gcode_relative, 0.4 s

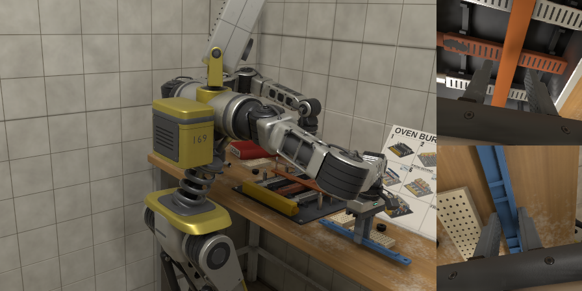R 244 -411 28, -1 0 -100, -100 0 1, 23. L 387 -65 93, 0 0 -100, 100 0 0, 43. Base. Camera -728 -1010 602, 59 75 -29, 79 -61 3

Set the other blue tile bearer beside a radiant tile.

T1 G91 G1 X0.0 Y0.0 Z0.0 A0.0 B0.0 C0.0 S0.2
T2 G91 G1 X0.2 Y0.3 Z-9.4
